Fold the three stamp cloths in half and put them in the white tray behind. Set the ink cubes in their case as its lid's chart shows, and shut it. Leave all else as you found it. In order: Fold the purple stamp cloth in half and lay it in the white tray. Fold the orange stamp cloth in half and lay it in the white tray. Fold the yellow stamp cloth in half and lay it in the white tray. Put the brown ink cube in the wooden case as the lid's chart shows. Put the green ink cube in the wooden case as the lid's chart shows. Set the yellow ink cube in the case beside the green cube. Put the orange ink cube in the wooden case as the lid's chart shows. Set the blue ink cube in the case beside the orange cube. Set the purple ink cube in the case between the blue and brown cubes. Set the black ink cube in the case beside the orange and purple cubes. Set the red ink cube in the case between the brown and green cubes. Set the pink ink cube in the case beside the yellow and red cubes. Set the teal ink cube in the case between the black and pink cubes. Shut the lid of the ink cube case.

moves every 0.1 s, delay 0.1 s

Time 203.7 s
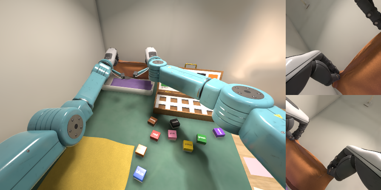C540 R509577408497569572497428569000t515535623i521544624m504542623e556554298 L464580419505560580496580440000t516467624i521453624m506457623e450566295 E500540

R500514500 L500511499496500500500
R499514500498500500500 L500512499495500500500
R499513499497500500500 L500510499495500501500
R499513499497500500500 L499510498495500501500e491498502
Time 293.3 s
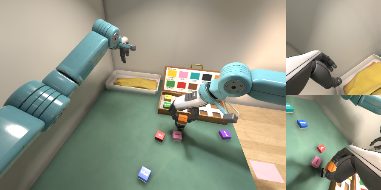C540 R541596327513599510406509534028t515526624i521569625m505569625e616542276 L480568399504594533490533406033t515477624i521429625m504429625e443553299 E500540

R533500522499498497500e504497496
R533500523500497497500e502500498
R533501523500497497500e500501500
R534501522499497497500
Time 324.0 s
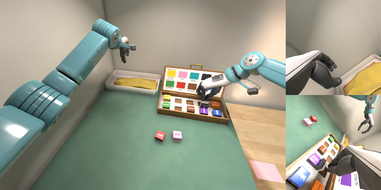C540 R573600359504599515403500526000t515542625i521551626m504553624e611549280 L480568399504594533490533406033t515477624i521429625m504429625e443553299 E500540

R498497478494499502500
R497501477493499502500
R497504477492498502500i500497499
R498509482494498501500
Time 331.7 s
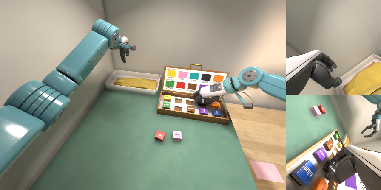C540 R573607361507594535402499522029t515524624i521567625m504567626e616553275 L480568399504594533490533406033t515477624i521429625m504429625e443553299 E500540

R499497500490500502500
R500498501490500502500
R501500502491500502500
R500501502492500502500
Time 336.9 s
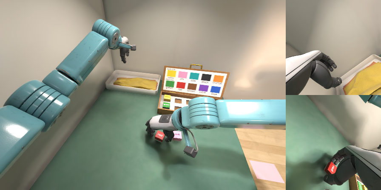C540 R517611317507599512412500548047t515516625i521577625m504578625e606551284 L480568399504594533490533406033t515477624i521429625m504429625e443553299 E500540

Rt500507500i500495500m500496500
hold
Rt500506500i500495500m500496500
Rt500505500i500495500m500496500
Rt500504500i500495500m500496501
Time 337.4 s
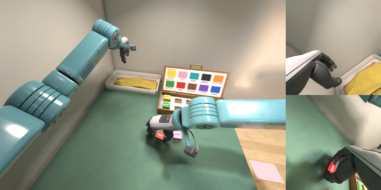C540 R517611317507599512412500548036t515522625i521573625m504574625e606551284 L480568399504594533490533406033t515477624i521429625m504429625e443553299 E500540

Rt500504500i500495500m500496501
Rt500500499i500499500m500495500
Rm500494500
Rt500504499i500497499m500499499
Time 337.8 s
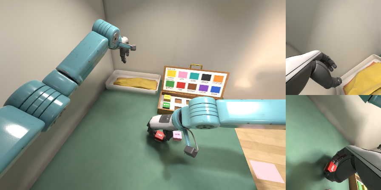C540 R517610317507599512412500548030t515524625i522569626m504569626e606551284 L480568399504594533490533406033t515477624i521429625m504429625e443553299 E500540

Rt500510499i499495499m500499499
hold
hold
Rt501507498i500494499
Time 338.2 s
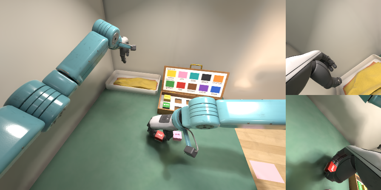C540 R517611317507599512412500548028t515526625i521569625m504569625e606551284 L480568399504594533490533406033t515477624i521429625m504429625e443553299 E500540

hold
hold
R500496500e500494501
R500492501
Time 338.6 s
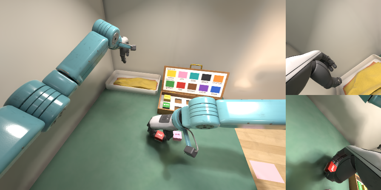C540 R517611317507599512412500548028t515526624i521568626m504569625e606551284 L480568399504594533490533406033t515477624i521429625m504429625e443553299 E500540

R501485503500499500500
R504480506
R511478514500497500500
R517480522500495500500
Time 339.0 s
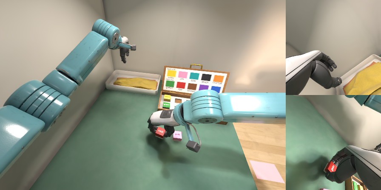C540 R518605318507599512412500547028t515525624i521568626m504569625e606547284 L480568399504594533490533406033t515477624i521429625m504429625e443553299 E500540

R520485528500494501500
R522490531500494500500
R523494532500493500500
R523497532500493500500
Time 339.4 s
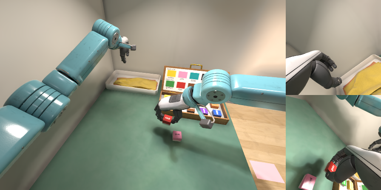C540 R526598329505599513408500540028t515525624i521568626m504569625e610543282 L480568399504594533490533406033t515477624i521429625m504429625e443553299 E500540

R523500532500493500500
R523500532500493500500
R522501531500493500500
R520503528501494500500
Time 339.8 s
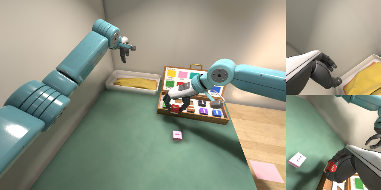C540 R536597342503599513405499530028t515525624i521568626m504569625e609545282 L480568399504594533490533406033t515477624i521429625m504429625e443553299 E500540

R515509521501496499500
R509514513501497499500e494505504
R505513506
R502507503
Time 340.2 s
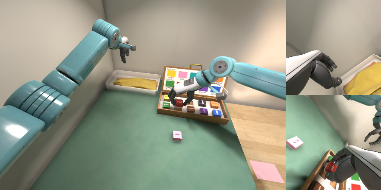C540 R542601352503599513403500523028t515525624i521568626m504569625e606548285 L480568399504594533490533406033t515477624i521429625m504429625e443553299 E500540

R501503501500500500500
hold
hold
hold
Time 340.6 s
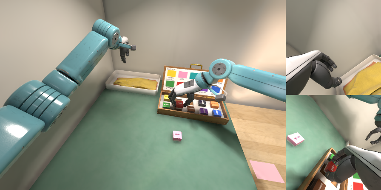C540 R543603352503599513403499523028t515525624i521568626m504569625e605549285 L480568399504594533490533406033t515477624i521429625m504429625e443553299 E500540

R500503500501501501500
R500506499502501501500
R500508499502501501500
R500508500
R500507500
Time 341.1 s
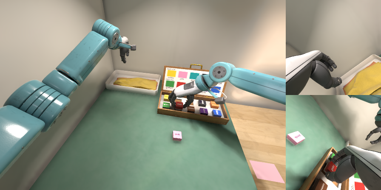C540 R543605352502599515403498524028t515525624i521568626m504569625e606550284 L480568399504594533490533406033t515477624i521429625m504429625e443553299 E500540

R500505500
R500503500
R500502500
hold
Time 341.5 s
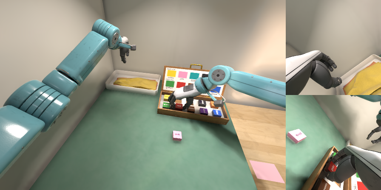C540 R543607352501599516403498524028t515525624i521568626m504569625e606551284 L480568399504594533490533406033t515477624i521429625m504429625e443553299 E500540

hold
hold
Rt500503500i500497500m500499500
Rt499500500i500499500m500499500
Rt500499500i500501500m500501500
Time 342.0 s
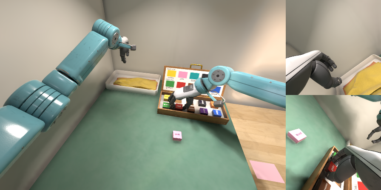C540 R543607352501599516403498524028t515525624i521568626m504569626e606551284 L480568399504594533490533406033t515477624i521429625m504429625e443553299 E500540

Rt500499500i500502500m500502500
Rt501498500i500503500m500503500
hold
Rt500499500i500502500
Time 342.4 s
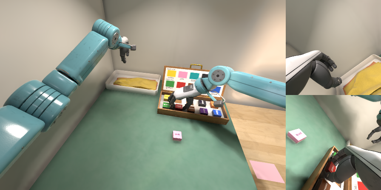C540 R543607352501599516403498524033t515523624i521570626m504571626e606551284 L480568399504594533490533406033t515477624i521429625m504429625e443553299 E500540

hold
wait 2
R500497500m501499500
R500492500
R500486498i500499500
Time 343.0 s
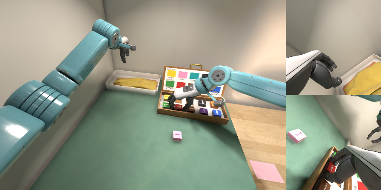C540 R543607352501599516403498524035t515522624i521572626m504572626e606551284 L480568399504594533490533406033t515477624i521429625m504429625e443553299 E500540

R499482494t500498500i500501500m500502500
R496483484499499500500t500494500i500505500m500506500
R493487474499498500500e512489491
R492493467499497499500i500504499e514490489
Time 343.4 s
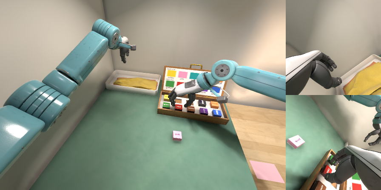C540 R542600349501599515403498524039t515520624i521574626m504574626e609548282 L480568399504594533490533406033t515477624i521429625m504429625e443553299 E500540

R491496465500497499500e513493489
R491499465499497500500
R491501465499497500500
R491505465499497499500
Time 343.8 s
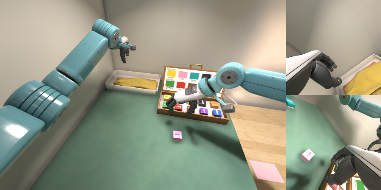C540 R538598335502599515402499520046t515516624i521578625m504577626e614545278 L480568399504594533490533406033t515477624i521429625m504429625e443553299 E500540

R491509466499497499500
R493514471499497500500
R494519476
R497521486e501505498
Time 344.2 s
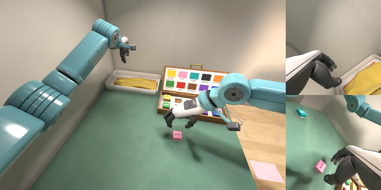C540 R535602321502599514401500516046t515516624i521578625m504577626e618546274 L480568399504594533490533406033t515477624i521429625m504429625e443553299 E500540

R499520494
R499514499
R499508500
R500503500
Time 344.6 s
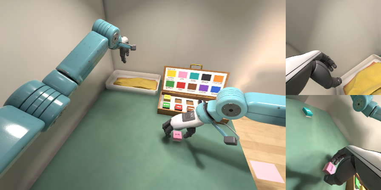C540 R534610317502599514401500515046t515516624i521578625m504577626e618548273 L480568399504594533490533406033t515477624i521429625m504429625e443553299 E500540

hold
hold
Rt500506500i500496500m500494499
hold
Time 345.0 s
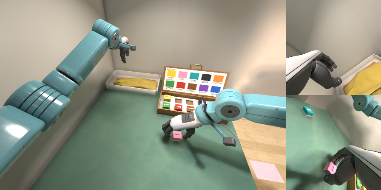C540 R534610317502599514401500515046t515517624i521578625m504577626e618549274 L480568399504594533490533406033t515477624i521429625m504429625e443553299 E500540

Rt500506500i500496500m500495500
Rt500505500i500496500m500495500
Rt500504500i500496500m500495500
Rt500504500i500496500m500495500
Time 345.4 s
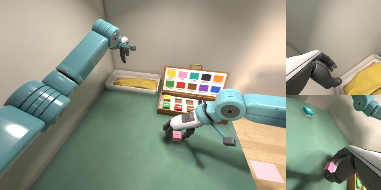C540 R534610317502599514401500515032t515524624i521572625m504570625e618549274 L480568399504594533490533406033t515477624i521429625m504429625e443553299 E500540

Rt500499500i500496500m499500500
Ri500496501m500501500
Rt500503499i500501500m500498499
Rt501508498i500499499m500497499
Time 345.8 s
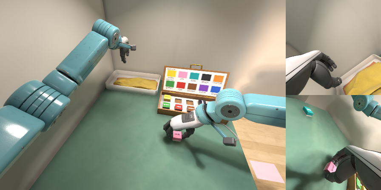C540 R534610317502599514401500515031t515523625i521568626m504569625e618549274 L480568399504594533490533406033t515477624i521429625m504429625e443553299 E500540

Rt501509498i499498499m500496499
Rt500507499
Ri500496499
hold
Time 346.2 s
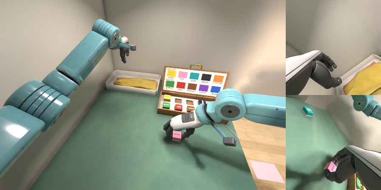C540 R534610317502599514401500515028t515526624i521569625m504568625e618549274 L480568399504594533490533406033t515477624i521429625m504429625e443553299 E500540

hold
R500497500
R500492501
R501485503
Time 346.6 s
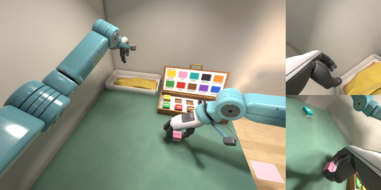C540 R534609317502599514401500515028t515525624i521569625m504568625e618549273 L480568399504594533490533406033t515477624i521429625m504429625e443553299 E500540

R502481507
R504478517
R506479527
R507483533
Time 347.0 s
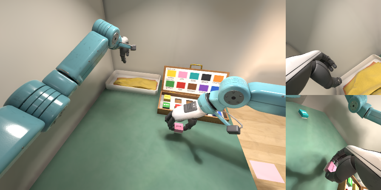C540 R535601322502599514401500515028t515525624i521569625m504568625e618546274 L480568399504594533490533406033t515477624i521429625m504429625e443553299 E500540

R509488535
R509492536501501500500
R509495537e487498512
R509498537e485498514
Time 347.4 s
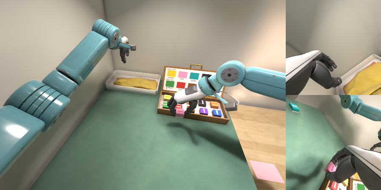C540 R539597337502599514401499516028t515525624i521569625m504568625e613545278 L480568399504594533490533406033t515477624i521429625m504429625e443553299 E500540

R509499537
R509502537501501499500
R509502537
R509503536
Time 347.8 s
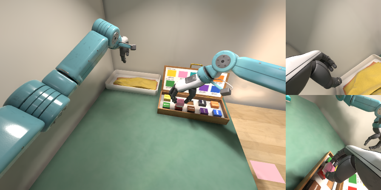C540 R543596353502599515401500516028t515525624i521569625m504568625e606545285 L480567399504594533490533406033t515477624i521429625m504429625e443553299 E500540

R509506534502501500500
R506511525
R504514515
R502512508
